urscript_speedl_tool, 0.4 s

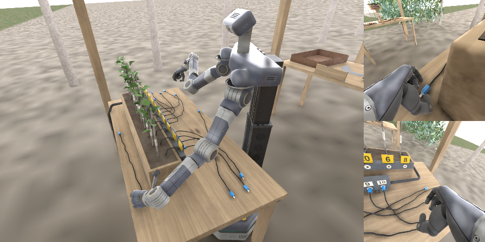R -60 634 1598, -12 95 -28, -92 0 39, 15, tips 17 26 106, 17 68 108, 7 43 74, -10 40 66, -21 39 59. L -226 838 608, 4 85 52, 100 0 -8, 21, tips 17 -22 107, 17 -72 107, 7 -44 74, -10 -40 66, -21 -39 59. Base. Camera 854, -3 55 84, 100 5 0

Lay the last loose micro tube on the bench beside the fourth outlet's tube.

speedl(in_tool([-0.001, -0.001, 0.000, 0.00, 0.00, 0.00]), a=5) # right
rq_move(214) # right
set_thumb([0.000, 0.000, 0.000]) # right
set_index([0.000, 0.000, 0.000]) # right
set_middle([0.000, 0.000, 0.000]) # right
set_ring([0.000, 0.000, 0.000]) # right
set_little([0.000, 0.000, 0.000]) # right
speedl(in_tool([-0.018, -0.003, 0.047, 0.00, 0.00, 0.00]), a=5) # left
rq_move(199) # left
set_thumb([0.000, 0.000, 0.000]) # left
set_index([0.000, 0.000, 0.000]) # left
set_middle([0.000, 0.000, 0.000]) # left
set_ring([0.000, 0.000, 0.000]) # left
set_little([0.000, 0.000, 0.000]) # left
set_base([0.000, 0.000, 0.000])
